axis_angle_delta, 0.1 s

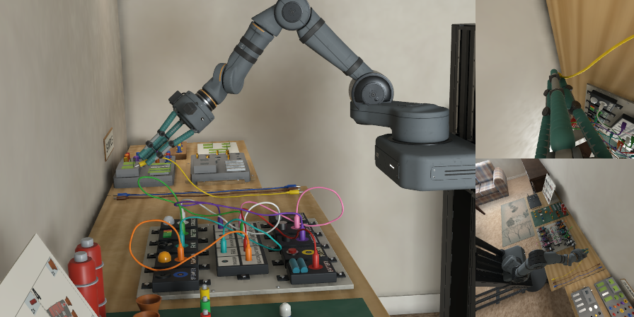R 737 -114 148, 75 21 -63, -49 -46 -74, 15. Camera 596 1640 515, -5 -98 -21, -100 6 -3

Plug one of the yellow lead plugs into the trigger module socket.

position: -2.7 3.5 0.6; rotation: -0.51 0.36 0.78 9.6; gripper: 0.0
